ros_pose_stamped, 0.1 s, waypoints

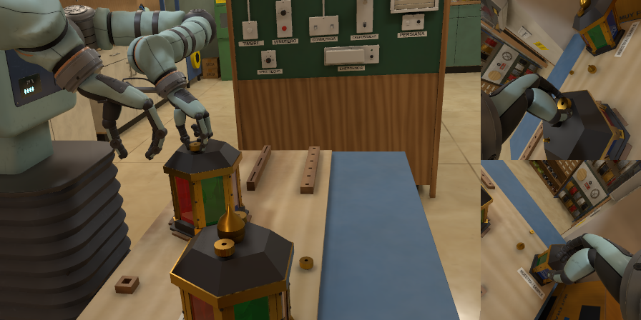R 432 -297 288, 0 0 -100, 99 16 0, 28, tips 13 19 104, 18 59 105, 3 59 105. L 425 -34 201, 0 0 -100, -94 34 0, 11, tips 12 -23 104, 13 -56 105, 6 -38 62. Base. Camera 720 -859 491, -23 91 -35, 97 21 -8
right_pose: {position: {x: 0.4319, y: -0.2974, z: 0.2885}, orientation: {x: -0.649, y: -0.761, z: 0.000, w: 0.002}}
right_gripper: {position: 0.0275}
right_thumb: {thumb_x: 0.0128, thumb_y: 0.0193, thumb_z: 0.1044}
right_index: {index_x: 0.0176, index_y: 0.0594, index_z: 0.1049}
right_middle: {middle_x: 0.0032, middle_y: 0.0594, middle_z: 0.1049}
left_pose: {position: {x: 0.4249, y: -0.0342, z: 0.2015}, orientation: {x: 0.574, y: -0.819, z: -0.001, w: 0.001}}
left_gripper: {position: 0.0106}
left_thumb: {thumb_x: 0.0119, thumb_y: -0.0235, thumb_z: 0.1037}
left_index: {index_x: 0.0125, index_y: -0.0556, index_z: 0.1051}
left_middle: {middle_x: 0.0058, middle_y: -0.0378, middle_z: 0.0620}
base: {forward: 0.0000, left: 0.0000, turn_left: 0.000}

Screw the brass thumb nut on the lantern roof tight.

right_pose: {position: {x: 0.4314, y: -0.2979, z: 0.2891}, orientation: {x: -0.651, y: -0.759, z: -0.001, w: 0.001}}
right_gripper: {position: 0.0274}
right_thumb: {thumb_x: 0.0128, thumb_y: 0.0194, thumb_z: 0.1044}
right_index: {index_x: 0.0184, index_y: 0.0595, index_z: 0.1049}
right_middle: {middle_x: 0.0032, middle_y: 0.0597, middle_z: 0.1050}
left_pose: {position: {x: 0.4242, y: -0.0339, z: 0.2023}, orientation: {x: 0.574, y: -0.819, z: -0.004, w: -0.005}}
left_gripper: {position: 0.0000}
left_thumb: {thumb_x: 0.0050, thumb_y: -0.0353, thumb_z: 0.1024}
left_index: {index_x: 0.0197, index_y: -0.0443, index_z: 0.1029}
base: {forward: 0.0002, left: 0.0002, turn_left: 0.000}
